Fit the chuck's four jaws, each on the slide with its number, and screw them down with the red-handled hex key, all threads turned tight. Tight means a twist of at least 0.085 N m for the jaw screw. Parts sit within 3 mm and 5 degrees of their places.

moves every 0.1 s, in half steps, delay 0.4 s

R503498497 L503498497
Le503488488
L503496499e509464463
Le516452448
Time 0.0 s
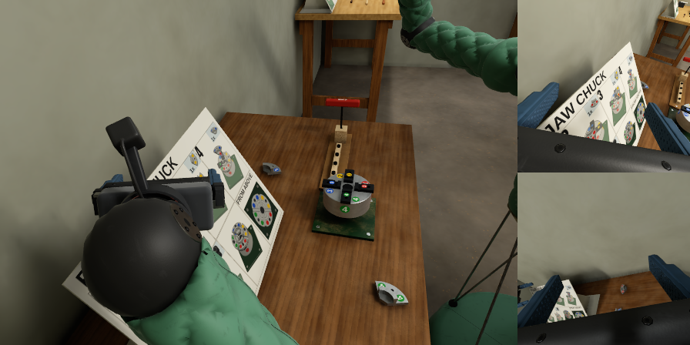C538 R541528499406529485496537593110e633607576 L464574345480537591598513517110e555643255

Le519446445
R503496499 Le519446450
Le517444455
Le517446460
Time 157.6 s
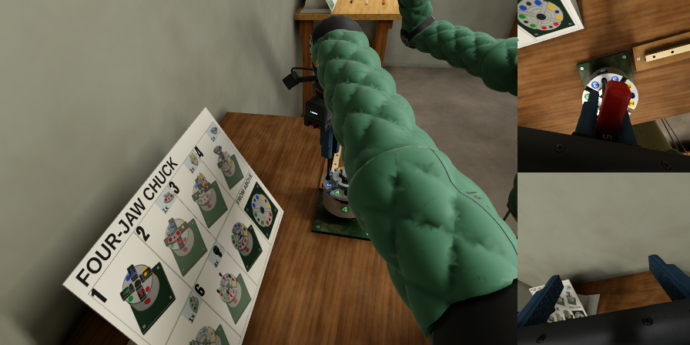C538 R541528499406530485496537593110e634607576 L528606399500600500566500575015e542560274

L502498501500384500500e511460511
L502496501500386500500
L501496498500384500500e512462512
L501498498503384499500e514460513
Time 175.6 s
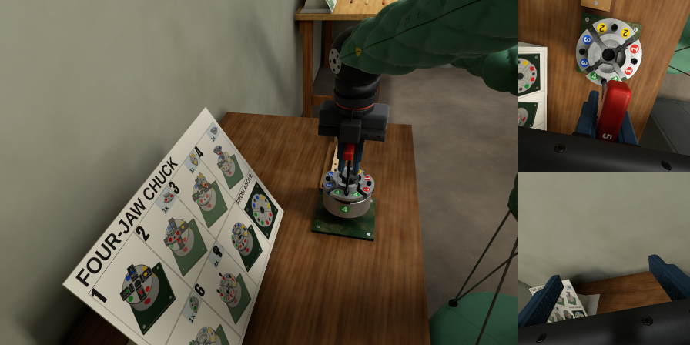C538 R541528499406530485497537593110e634607576 L535608386500600500595500469015e581497282

L501498498500598500500
L501498498500618500500e442572462
L501498498501618498500
L502498501500622500500e446572473
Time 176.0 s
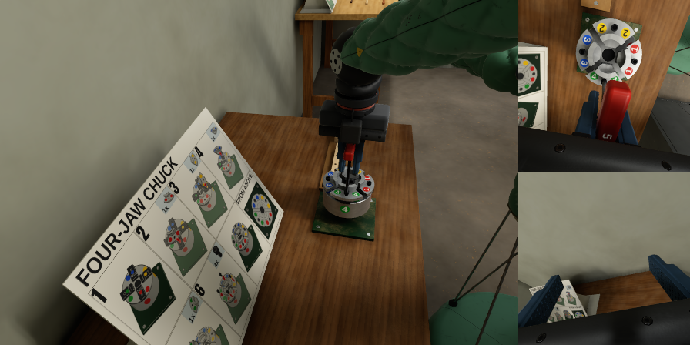C538 R541528499406529485497537593110e634607576 L535608386500600500594500466015e581497282

L502498501500618500500e455564478
L504498502500618500500
L504498500501616498500e458564482
L503498499501620498500
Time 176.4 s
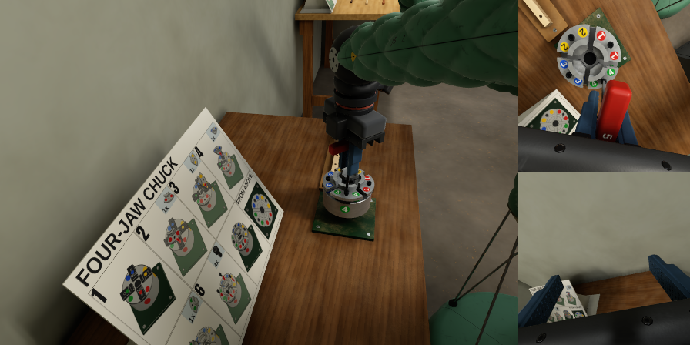C538 R541528499406530485497537593110e634607576 L535608387500600500524500403015e570512272

L503498499503620499500e462562486
L504500500500618500500
L505500498500620500500e467556495
L505500498500620500500
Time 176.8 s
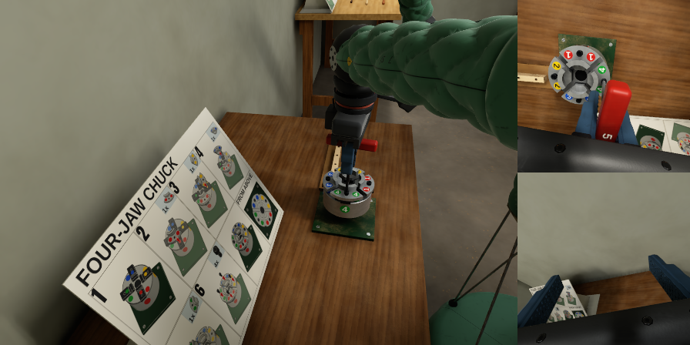C538 R541528499406529485497537593110e634607576 L535608387500600500441500419015e563525266

L505498498500618500500e473554497
L503498497500618500500e474550500
L503498497500614500500
L503500497500614500500e476550501
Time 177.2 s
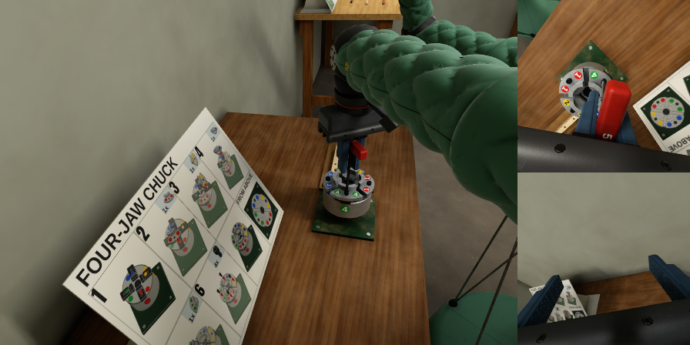C538 R541528499406530485497537593110e634607577 L535608387500600501400500494015e557536263

L503500497500614500500
L503500497500614500500e480544502
L504500495500614500500
L504500495500612500500e481544503
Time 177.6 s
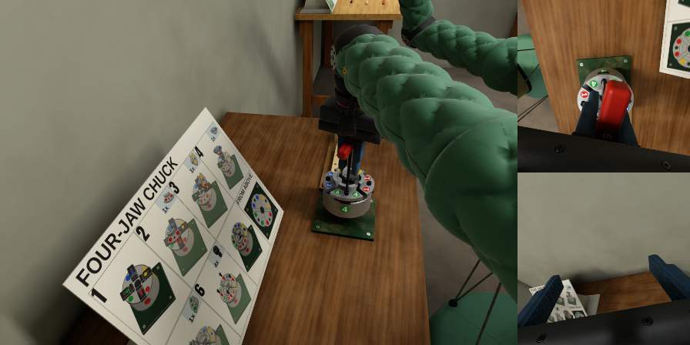C538 R541528499406529485497537593110e634607577 L536608387500600501429500571015e553546262

L502500496501612498500e482542506
L502498496501614498500
L502498496500616500500e482544507
L503494497500584500500
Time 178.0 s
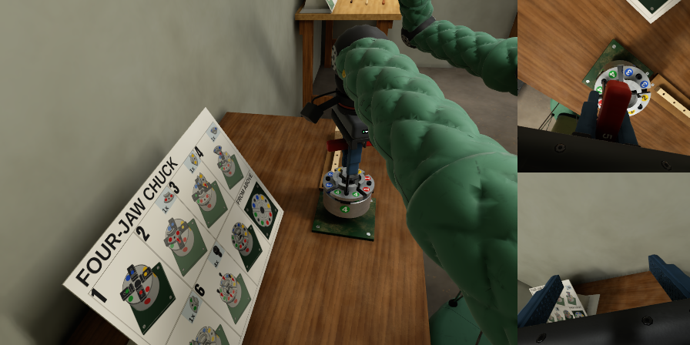C538 R541528499406529485497537593110e634607577 L536608387500600500505500600015e550555261

L503486497500530500500
L503484497500474500500e500488504
L503488499500424500500e507470505
L503496499500394500500e508466506
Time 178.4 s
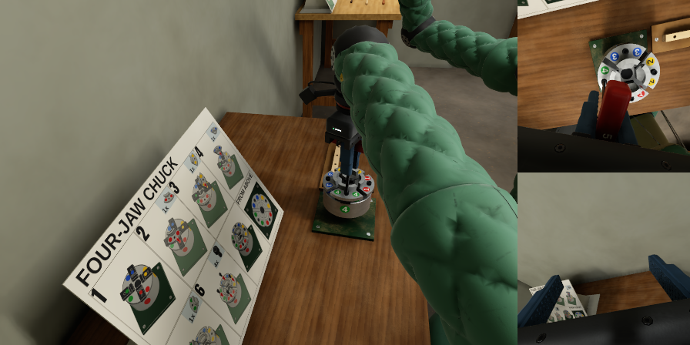C538 R541528499406530485497537593110e634607577 L536608387500600500570500572015e548561261

L502498501500386500500
L502496501500384500500e509462508
L503498499500386500500
L503496499500388500500e512462507
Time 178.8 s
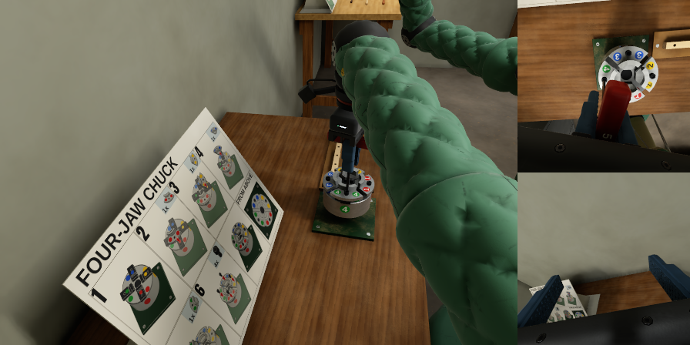C538 R541528499406529485497537593110e634607577 L536606387500600500536500593015e549557261

L503498499500384500500
L501496498500382500500e512458512
L500498500500384500500
L500496500500386500500e513458514
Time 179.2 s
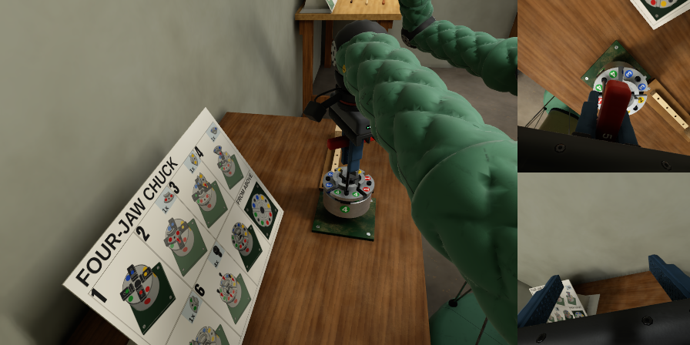C538 R541528499406529485497537593110e634607577 L536606387500600500464500593015e551550262

L501498498500386500500e517456516
L501496498500386500500
L501496498500386500500e516456518
L502498496500384500500e520450519
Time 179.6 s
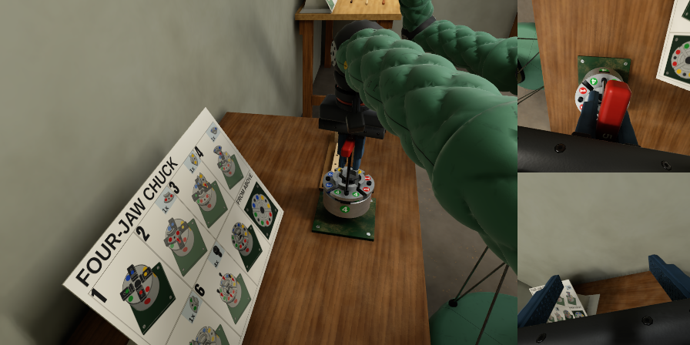C538 R541528499406530485497537593110e634607577 L536606387500600500403500522015e556538263

L502498496500384500500e521450522
L502498496500380500500
L501496498500378500500e525446528
L502498496500378500500
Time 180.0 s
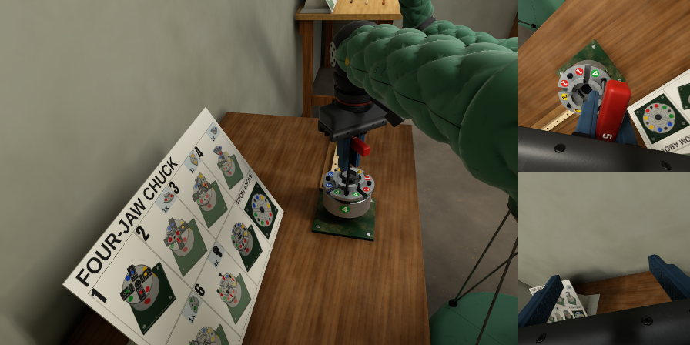C538 R541528499406529485497537593110e634606577 L535606387500600500419500442015e562528266

L502496496500378500500e531440535
L502498496500378500500
L502496496500378500500e538438544
L504498495500382500500
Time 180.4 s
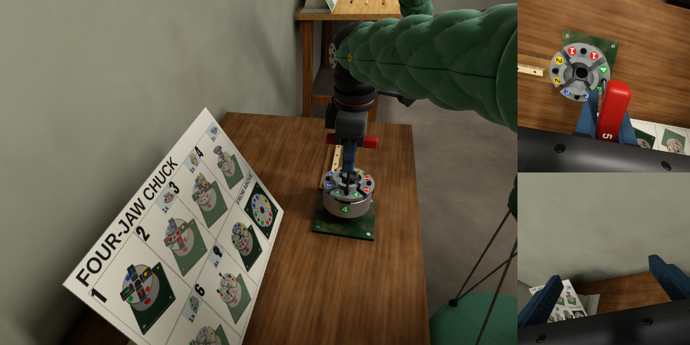C538 R541528499406530485497537593110e634607577 L535606387500600500483500402015e566519269

L503496497499420502500
L501496498499466502500
L502498496500492500500
hold
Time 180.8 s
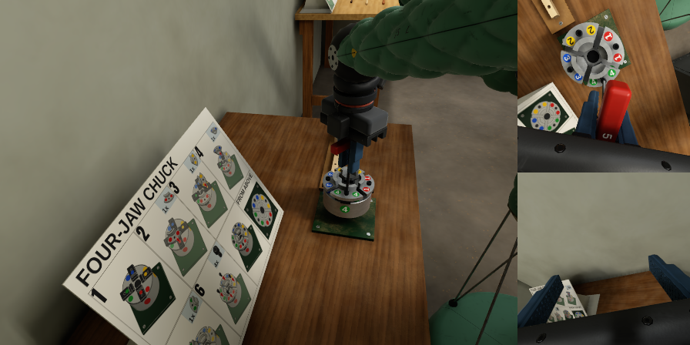C538 R541528499406530485497537593110e634607577 L535607387501600500574499432015e577502277

hold
L503496499
hold
L503496499500486500500
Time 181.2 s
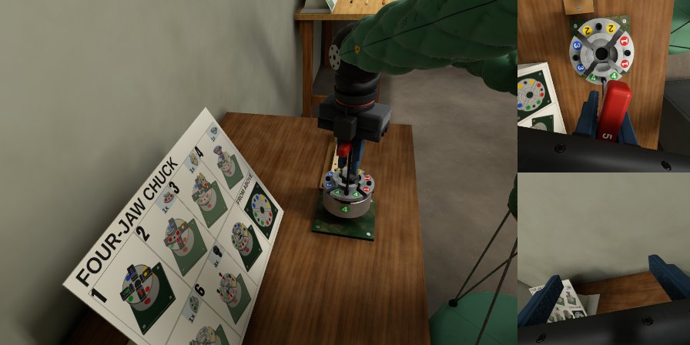C538 R541528499406530485497537593110e634606576 L535607386500600500583500445015e579500279

L503498499502448501500e514472532
L503498499502432501500
L503498499500454500500
L501502498
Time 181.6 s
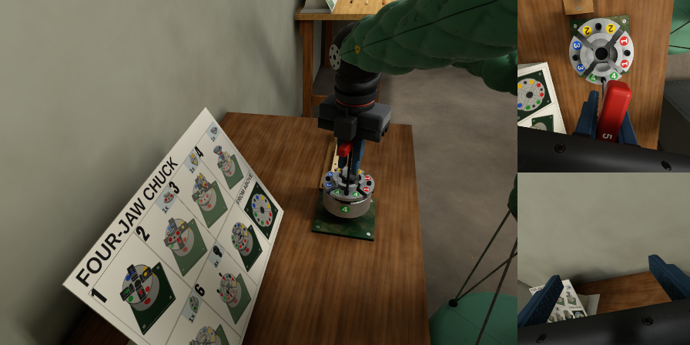C538 R541528499406529485496537593110e634607576 L535606386500600500584500446015e579500279

hold
L502504496
L503504497
hold
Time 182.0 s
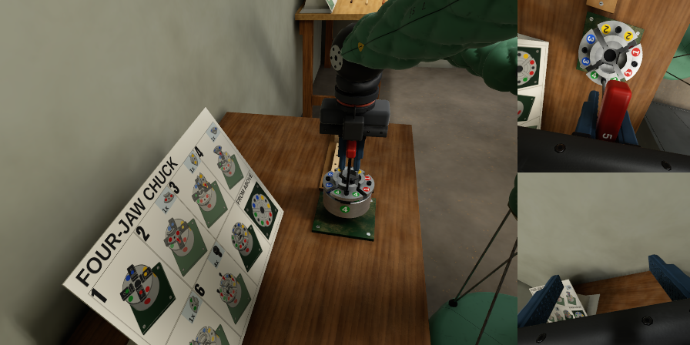C538 R541528499406529485497537593110e634606577 L535607387500600500598500478015e583494284

L503500499
hold
hold
L503498499502550501500e471532486
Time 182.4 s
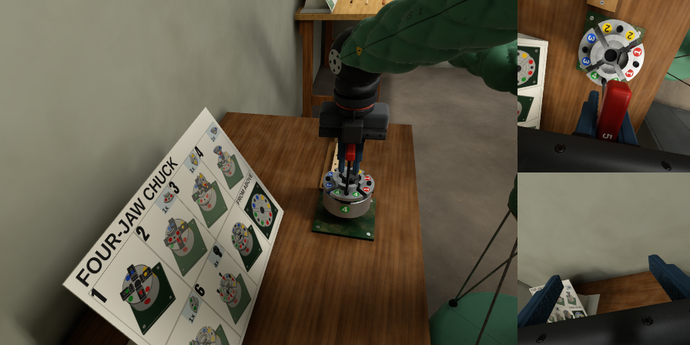C538 R541528499406529485497537593110e634606576 L535608386500600500598500478015e583494284

L503496499502600501500
L501498498500618500500e441574455
L500498500501620498500e442572462
L500498500500622500500
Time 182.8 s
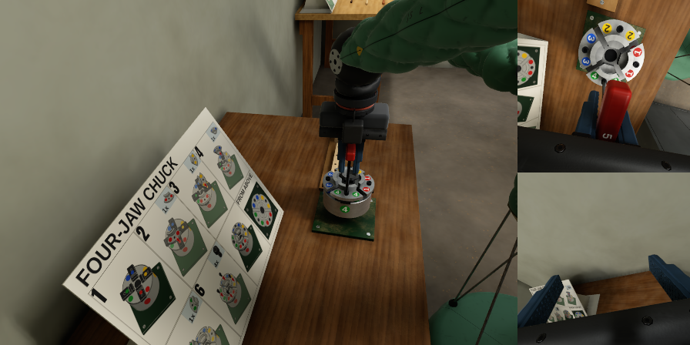C538 R541528499406529485496537593110e634606576 L535608387500600500593500465015e581496283

L502498501502620501500e449572472
L502498501502620501500e454568476
L502498501502620501500e457566479
L502498501502620501500e459566485
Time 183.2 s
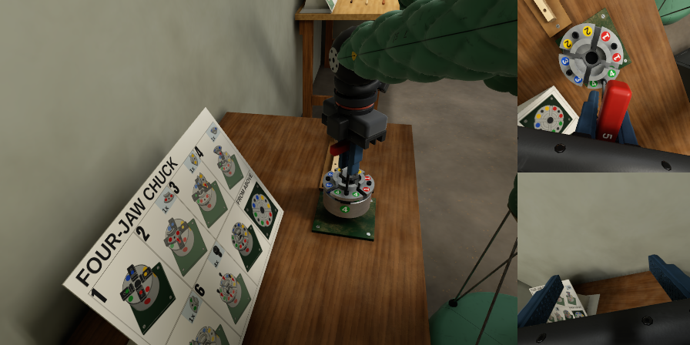C538 R541528499406529485496537593110e634606576 L535608387500600500532500405015e571510273

L502498501502622501500
L503498499502618501500e463562489
L504500500500614500500
L504500500500616500500e469554496
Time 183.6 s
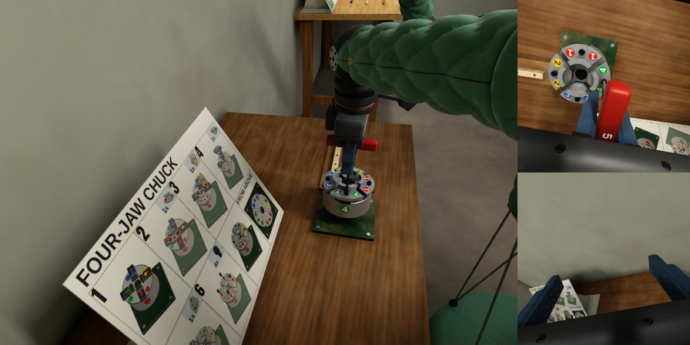C538 R541528499406529485496537593110e634607577 L535608387500600500447500415015e564523267

L504500500500616500500e472554494
L503498497503614499500e474554495
L503498497503616499500
L503498497502614501500e477550499
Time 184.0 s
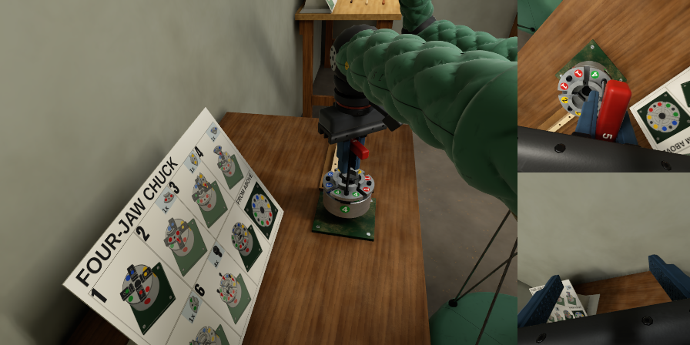C538 R541528499406530485497537593110e634606577 L535608387500600500403500475015e559532265

L505498498500614500500
L503498497500614500500e479544504
L503500497500614500500
L503500497502616501500e481546505
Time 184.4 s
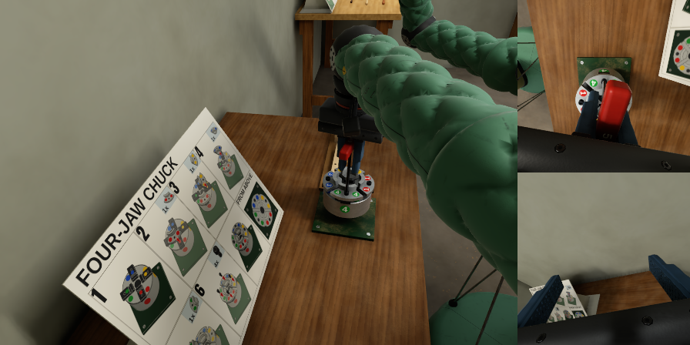C538 R541528499406530485497537593110e634606577 L536608387500600501424500565015e553545262

L502500496502614501500
L502498496501616498500e482542506
L502498496500616500500
L501496498502594501500e487534505
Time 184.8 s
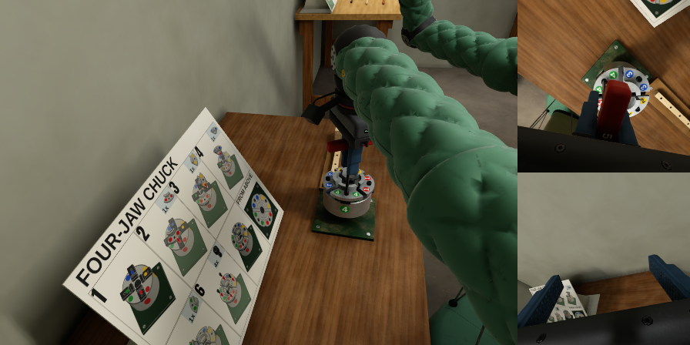C538 R541528499406529485497537593110e634606577 L536608387500600500498500600015e550553262

L503488499502542501500
L503482499500486500500
L503486499500432500500e504476506
L503496499500398500500e507470503
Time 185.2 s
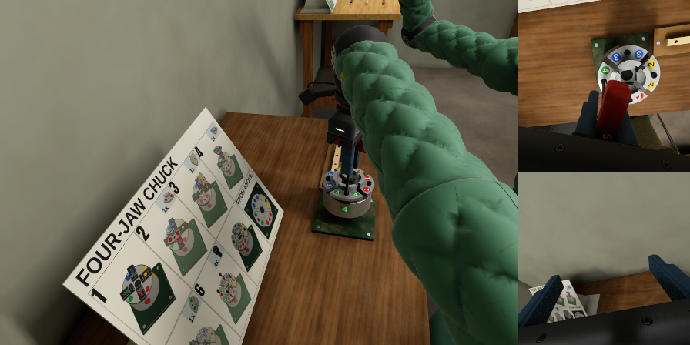C538 R541528499406530485497537593110e634606577 L536608387500600500565500576015e548560262

L503496499500384500500
L503498499500384500500e510466507
L503498499500384500500
L502496501500386500500e511460509
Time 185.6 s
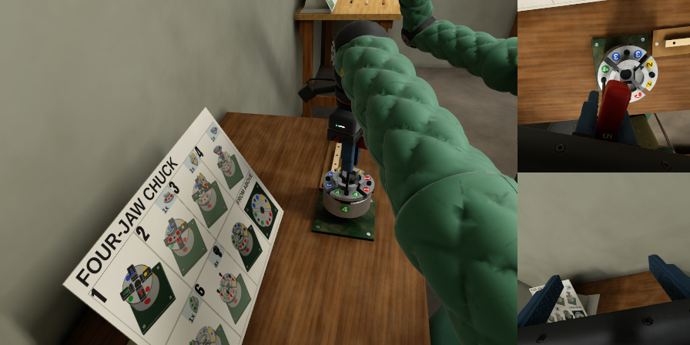C538 R541528499406529485497537593110e634606577 L536606387500600500538500593015e549556261

L502496501500386500500
L501496498500382500500e513456514
L501498498500382500500
L501496498500384500500e516456513
